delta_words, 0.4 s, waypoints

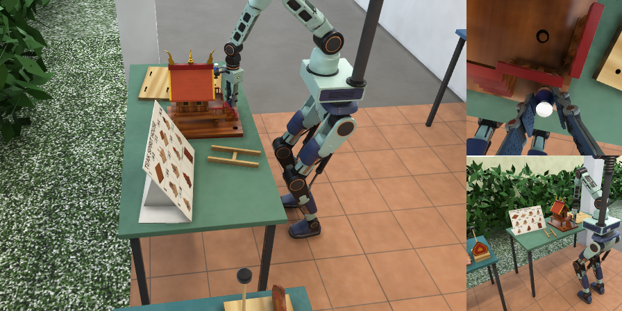R 31 1094 1769, 0 100 0, -60 0 80, 30. Base. Camera 1903, 2 63 78, 100 -4 0

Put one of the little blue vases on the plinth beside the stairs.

R down 11 tipaway 0 close 30 B500500500
